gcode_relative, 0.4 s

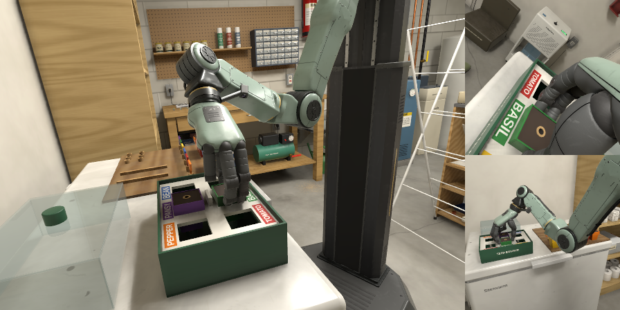R 622 46 87, 4 -1 -100, 44 90 1, 51, tips 20 19 148, 31 90 150, 8 89 150, -14 50 69. Base. Camera 915 393 297, -63 -71 -30, -73 68 -8

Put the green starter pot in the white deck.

G91 G1 X0.0 Y0.0 Z-0.4 A0.0 B0.0 C0.0 S55.4
M100 (thumb) -0.5 -9.4 0.6
M100 (index) 0.2 3.8 0.4
M100 (middle) 0.1 5.3 1.3
